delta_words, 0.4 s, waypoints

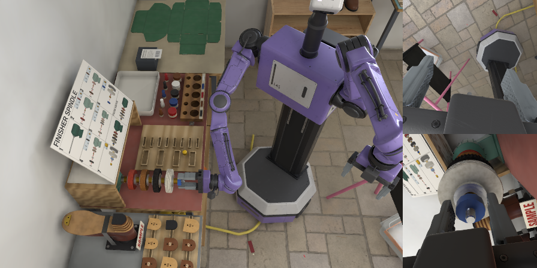R -131 1250 638, -100 0 5, -2 97 -25, 45. L 420 854 422, 0 100 0, -73 0 69, 94. Camera 1347, -3 82 57, 100 4 0

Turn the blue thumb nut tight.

R right 0 tipaway 14 tipright 1 close 17 L right 0
